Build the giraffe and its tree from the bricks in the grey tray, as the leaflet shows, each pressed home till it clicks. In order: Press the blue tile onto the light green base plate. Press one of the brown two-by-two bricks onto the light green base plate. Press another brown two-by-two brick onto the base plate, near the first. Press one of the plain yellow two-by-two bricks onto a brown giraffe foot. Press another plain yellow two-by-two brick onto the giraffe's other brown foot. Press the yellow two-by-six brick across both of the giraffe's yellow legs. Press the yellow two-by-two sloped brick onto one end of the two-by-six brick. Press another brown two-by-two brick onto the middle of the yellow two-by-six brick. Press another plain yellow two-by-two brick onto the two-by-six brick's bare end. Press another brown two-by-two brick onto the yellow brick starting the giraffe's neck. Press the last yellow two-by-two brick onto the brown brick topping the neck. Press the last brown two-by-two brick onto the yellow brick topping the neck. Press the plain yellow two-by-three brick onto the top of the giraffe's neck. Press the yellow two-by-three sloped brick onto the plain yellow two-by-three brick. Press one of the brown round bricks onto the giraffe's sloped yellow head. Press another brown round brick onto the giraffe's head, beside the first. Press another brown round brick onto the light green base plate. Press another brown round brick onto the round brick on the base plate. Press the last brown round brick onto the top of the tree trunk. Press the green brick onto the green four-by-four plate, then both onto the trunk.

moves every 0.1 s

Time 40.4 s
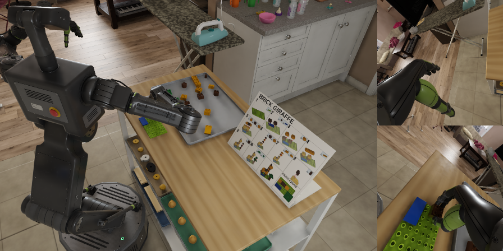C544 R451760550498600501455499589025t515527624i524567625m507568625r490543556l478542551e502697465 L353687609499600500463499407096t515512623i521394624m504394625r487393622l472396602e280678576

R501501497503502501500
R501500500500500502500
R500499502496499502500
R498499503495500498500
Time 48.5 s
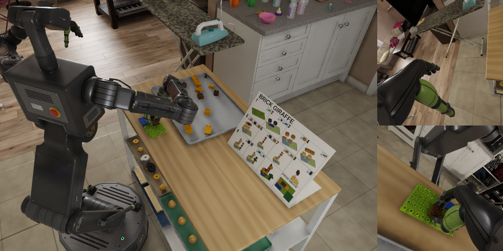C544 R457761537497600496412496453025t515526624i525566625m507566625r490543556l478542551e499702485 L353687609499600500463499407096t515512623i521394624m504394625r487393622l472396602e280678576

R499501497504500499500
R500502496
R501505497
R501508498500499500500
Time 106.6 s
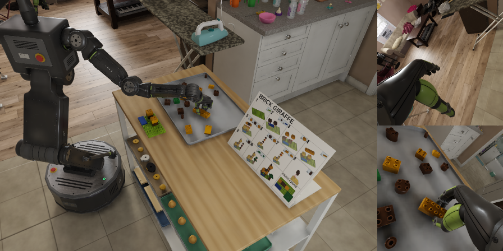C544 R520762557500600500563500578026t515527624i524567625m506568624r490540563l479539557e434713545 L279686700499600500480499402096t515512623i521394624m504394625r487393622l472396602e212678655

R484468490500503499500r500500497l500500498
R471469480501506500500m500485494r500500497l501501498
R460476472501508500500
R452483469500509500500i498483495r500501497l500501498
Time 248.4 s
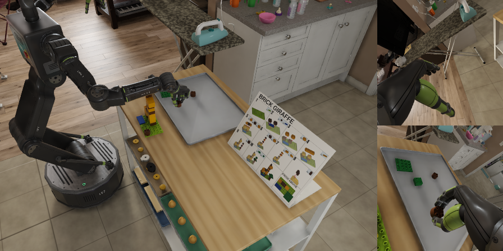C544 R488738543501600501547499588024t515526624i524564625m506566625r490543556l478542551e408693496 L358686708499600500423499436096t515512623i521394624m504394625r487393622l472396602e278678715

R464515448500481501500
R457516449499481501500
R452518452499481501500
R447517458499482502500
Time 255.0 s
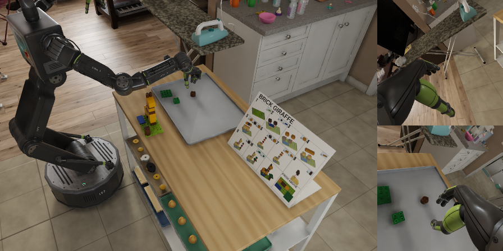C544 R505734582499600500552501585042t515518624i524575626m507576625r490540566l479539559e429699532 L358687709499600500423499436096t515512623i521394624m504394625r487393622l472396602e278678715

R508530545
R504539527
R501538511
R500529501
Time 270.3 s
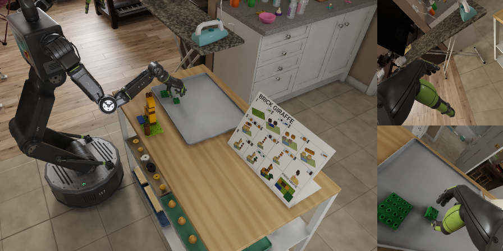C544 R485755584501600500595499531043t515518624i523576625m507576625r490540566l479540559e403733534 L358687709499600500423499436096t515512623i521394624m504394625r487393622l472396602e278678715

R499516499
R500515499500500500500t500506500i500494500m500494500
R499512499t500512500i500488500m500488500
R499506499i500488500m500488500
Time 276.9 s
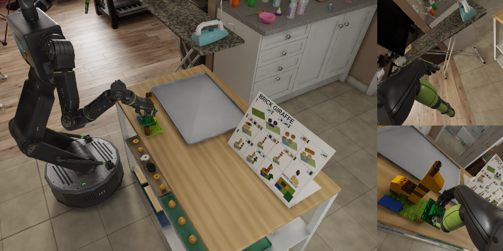C544 R451740519502600501592498539025t516527624i524567625m507568625r490543556l478542551e369734507 L358687709499600500423499436096t515512623i521394624m504394625r487393622l472396602e278678715

R493516500
R499509500
hold
hold
hold
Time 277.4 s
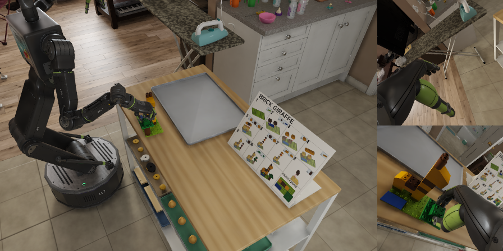C544 R450743519502600501592498539025t516527624i524567625m507568625r490543556l478542551e366735508 L358686708499600500423499436096t515512623i521394624m504394625r487393622l472396602e278678715

R500502500498499500500
R500505500497498500500
R499505500e498502504
R499503500
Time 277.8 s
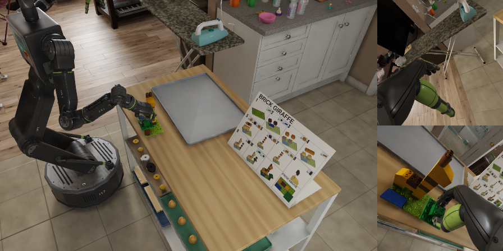C544 R450745519501600498591499541025t516527624i524567625m507568625r490543556l478542551e365736509 L358686708499600500423499436096t515512623i521394624m504394625r487393622l472396602e278678715

R499501498502500498500
R499500497503500498500
R501500499502500502500
R503500502499499505500
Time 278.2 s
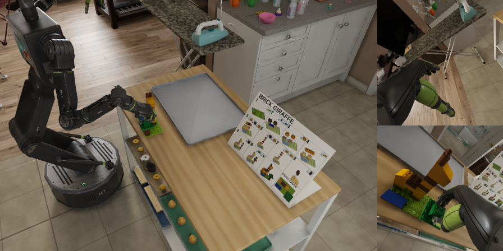C544 R451746519500600501591499541025t515527624i524567625m507567625r490543556l478542551e365736509 L358687709499600500423499436096t515512623i521394624m504394625r487393622l472396602e278678715

R501500504495500503500
R498500504494501498500
R495500501498500495500
R495500497503499494500
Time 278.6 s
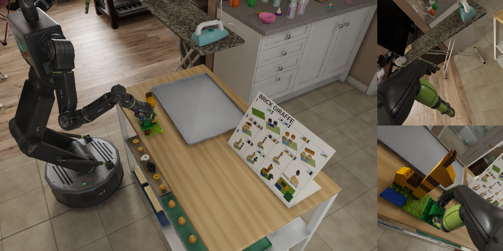C544 R450746520503600496591499541025t515527624i524567625m507568625r490543556l478542551e364736509 L358687709499600500423499436096t515512623i521394624m504394625r487393622l472396602e278678715

R499500495506500498500
R503500496506501503500
R503501499501501504500
R501501502496500501500t502530489
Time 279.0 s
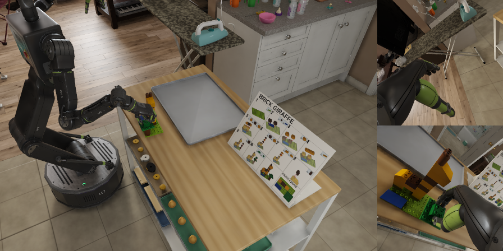C544 R451746519502600501592498540025t515527624i524567625m507567625r490543556l478542551e365736509 L358686708499600500423499436096t515512623i521394624m504394625r487393622l472396602e278678715

R499503503
R499505502499499500500
R499507501
R499510500
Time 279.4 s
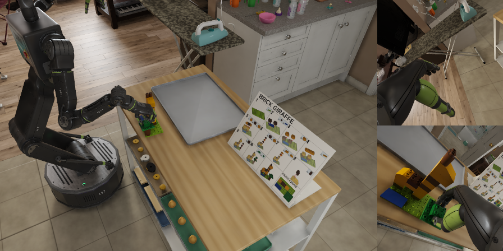C544 R450747519503600498591498541025t514527624i524567625m507567625r490543556l478542551e364736509 L358687709499600500423500436096t515512623i521394624m504394625r487393622l472396602e278678715

hold
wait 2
R499505500t502516496i499492498m500493498
R499502500t500501500i500500501m500499500
R499500501t500498500i500502500m500502500
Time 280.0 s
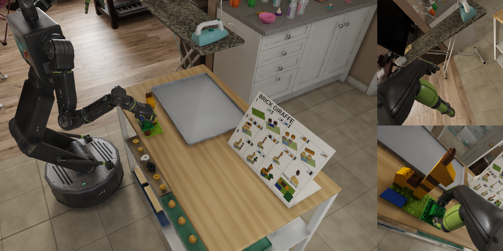C544 R450747519503600498591498541026t514526624i524568625m507568625r490543556l478542551e364736509 L358687709499600500423499436096t515512623i521394624m504394625r487393622l472396602e278678715

R499499501t500496500i500504500m500504500
R499498500t500490500i500509500m500509500r500499502l500499501
R500496500t501490500i500509500m500509500r500498506l501498505
R500492500t501494500i500504500m500504500r500499505l500499503
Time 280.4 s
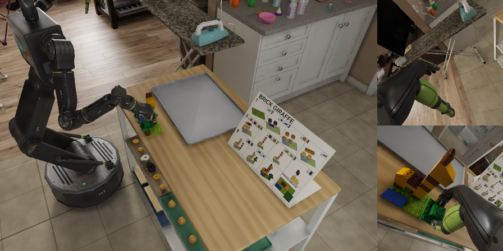C544 R450746519502600499591499541040t514519624i524575626m507575625r490542557l478541552e365736509 L358687709499600500423499436096t515512623i521394624m504394625r487393622l472396602e278678715

R500487499t501499500r500499503l501499505
R501480497t500501500r500500502l500499504
R503474495t500495500i500506500m500506500r500500502
R505468491t500493500i500507500m500507500r500500502l500499502
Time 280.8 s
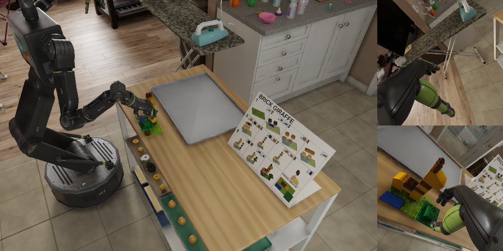C544 R451738518502600498591499541048t515515624i524578626m507578625r490541562l478539558e369733506 L358686709499600500423499436096t515512623i521394624m504394625r487393622l472396602e278678715

R507464485i500506500r500500502
R511464479r500500502l501500501
R514465474r500500502e520472477
R515470472r500500502e516471477
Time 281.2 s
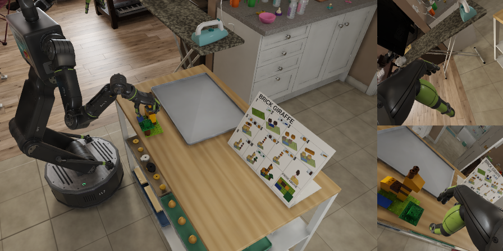C544 R456723509502600499591499541059t515509624i524584626m507584625r490540565l479539559e378723498 L358687709499600500423499436096t515512623i521394624m504394625r487393622l472396602e278678715

R514476472
R512482477
R508488484
R504494492
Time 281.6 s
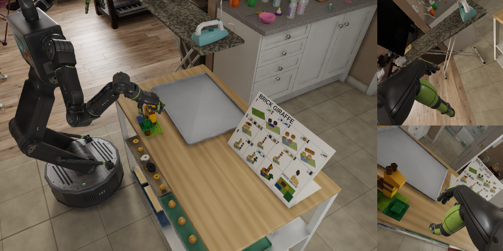C544 R461715499502600499591499541060t515509624i524584626m507584625r490540566l479539559e384715493 L358686708499600500423499436096t515512623i521394624m504394625r487393622l472396602e278678715

hold
hold
hold
hold
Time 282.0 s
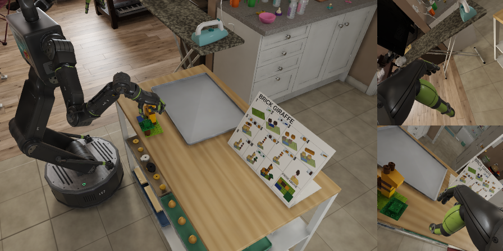C544 R462715498502600498591499541060t515509624i524584626m507584625r490540566l479539559e384715493 L358686708499600500423499436096t515512623i521394624m504394625r487393622l472396602e278678715

hold
R498500501
hold
hold
hold
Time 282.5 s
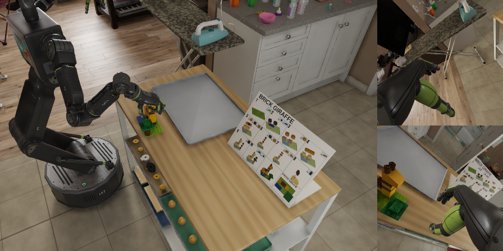C544 R462715498502600498591499541060t515509624i524584626m507584625r490540566l479539559e384715493 L358686708499600500423499436096t515512623i521394624m504394625r487393622l472396602e278678715

hold
hold
hold
hold
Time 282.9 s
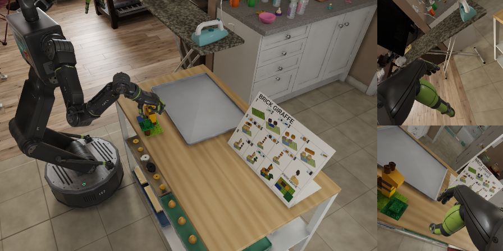C544 R462715498502600498591499541060t515509624i524584626m507584625r490540566l479539559e384715493 L358686708499600500423499436096t515512623i521394624m504394625r487393622l472396602e278678715

hold
hold
hold
hold
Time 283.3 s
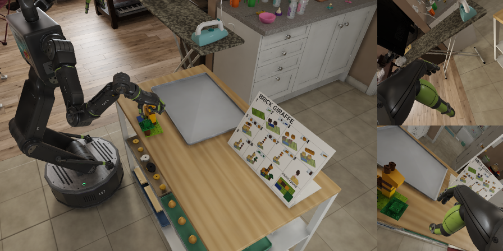C544 R462715498502600498591499541060t515509624i524584626m507584625r490540566l479539559e384715493 L358686708499600500423499436096t515512623i521394624m504394625r487393622l472396602e278678715

done
